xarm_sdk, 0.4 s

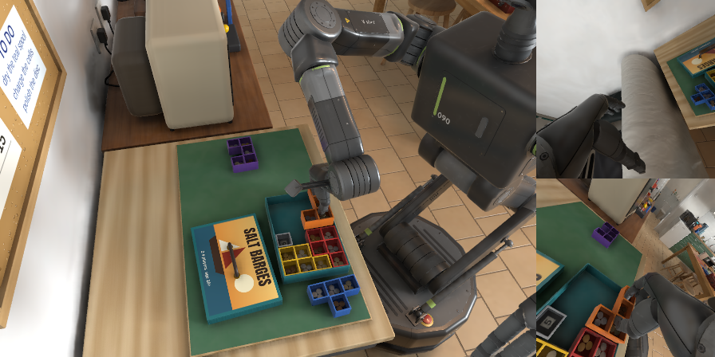R 418 -58 71, -1 1 -100, -32 -95 -1, 20, tips 16 23 124, 15 70 125, 7 45 63, -10 43 55, -22 42 51. L 437 357 282, 0 0 -100, -100 0 0, 96, tips 15 12 123, 21 -106 124, 4 -106 125, -13 -107 122, -28 -104 102. Base. Camera 779 348 765, -32 -57 -76, -87 49 0
right.set_servo_cartesian([418.5, -58.1, 70.5, -179.6, 0.5, -18.4])
right.set_gripper_position(175)
right.move_thumb(15.6, 22.6, 124.1)
right.move_index(15.4, 70.2, 125.0)
right.move_middle(6.6, 44.5, 62.9)
right.move_ring(-10.0, 42.9, 55.5)
right.move_little(-22.0, 42.1, 50.5)
left.set_servo_cartesian([436.6, 357.4, 282.3, 180.0, 0.1, -90.0])
left.set_gripper_position(850)
left.move_thumb(15.1, 12.0, 123.1)
left.move_index(21.1, -105.7, 124.2)
left.move_middle(4.0, -106.2, 125.3)
left.move_ring(-12.5, -106.9, 121.5)
left.move_little(-28.1, -104.4, 102.2)
base.move(0.0, 0.0, 0.0)

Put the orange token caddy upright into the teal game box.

right.set_servo_cartesian([417.6, -58.3, 60.5, -179.6, 0.5, -18.4])
right.set_gripper_position(37)
right.move_thumb(16.1, 31.4, 122.1)
right.move_index(16.3, 61.7, 123.3)
right.move_middle(6.6, 44.6, 62.8)
right.move_ring(-10.1, 43.2, 55.4)
right.move_little(-21.2, 41.2, 50.9)
left.set_servo_cartesian([436.5, 357.6, 282.3, 180.0, 0.1, -90.0])
base.move(-0.1, -0.2, 0.0)
